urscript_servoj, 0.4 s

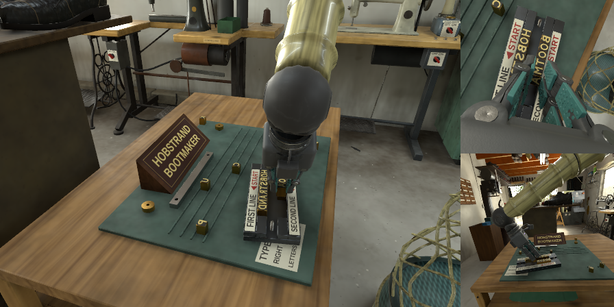R joints 112 -12 60 89 -69 -88 -9, 615 217 86, 7 -50 -87, -99 -12 -1, 17. Torso joints 500. Base. Camera 585 729 432, 22 -84 -50, -97 -25 0
servoj([1.9613, -0.2049, 1.0472, 1.5454, -1.1982, -1.5410, -0.1522])
rq_move(216)
set_torso([0.500])
set_base([0.000, 0.000, 0.0000])

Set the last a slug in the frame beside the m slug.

servoj([1.9431, -0.2142, 1.0239, 1.5446, -1.2024, -1.5212, -0.1485])
rq_move(229)
set_base([0.000, 0.000, -0.0002])
